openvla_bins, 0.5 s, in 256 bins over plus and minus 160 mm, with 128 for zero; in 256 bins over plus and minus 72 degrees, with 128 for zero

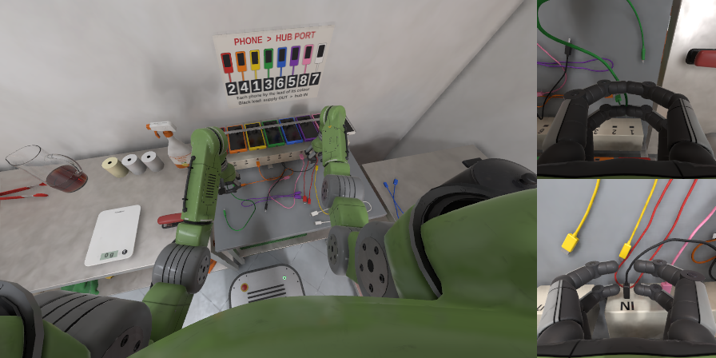R 236 -95 873, 0 53 85, -98 17 -11, 18, tips 18 -17 131, 18 17 131, -18 17 131, -18 -17 131. L -157 38 692, 0 54 84, -98 17 -11, 0, tips 18 4 131, 18 -5 131, -18 -6 130, -18 6 130. Base. Camera 740, 0 -53 -85

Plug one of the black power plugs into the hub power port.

128 128 128 128 128 128 37 128 128 128 128 128 128 128 128 128 128 128 128 140 177 135 119 129 127 0 128 128 128 128 128 128 128 128 128 128 128 128 128 128 128
